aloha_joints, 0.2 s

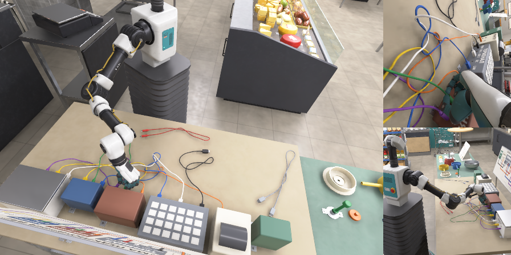R joints 7 59 83 55 -60 -47, 441 -621 38, 1 -49 -87, 84 48 -26, 0, tips 19 37 106, 20 54 108, 7 45 63, -10 43 56, -22 41 51. Torso joints 328. Base. Camera 874 -769 910, -39 53 -75, 75 66 7
[0.130, 1.030, 1.449, 0.967, -1.039, -0.818, 0.00, 0.019, 0.037, 0.106, 0.020, 0.054, 0.108, 0.007, 0.045, 0.063, -0.010, 0.043, 0.056, -0.022, 0.041, 0.051, 0.328, 0.000, 0.000, 0.000]

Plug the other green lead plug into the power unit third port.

[0.109, 1.036, 1.452, 0.939, -0.986, -0.827, 0.00, 0.019, 0.050, 0.099, 0.021, 0.042, 0.100, 0.007, 0.045, 0.063, -0.010, 0.043, 0.057, -0.022, 0.041, 0.051, 0.328, 0.000, 0.000, 0.000]
